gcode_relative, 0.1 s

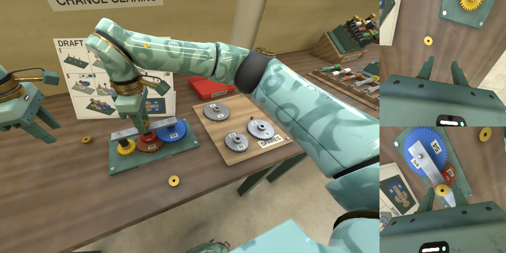R 529 8 108, -1 0 -100, -95 31 1, 43. L 568 245 125, 1 0 -100, -100 -1 -1, 44. Base. Camera 218 -27 412, 62 -23 -75, -35 -94 0

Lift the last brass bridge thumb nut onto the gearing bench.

T1 G91 G1 X0.3 Y-0.8 Z0.4 A0.0 B0.1 C12.7 S25.9
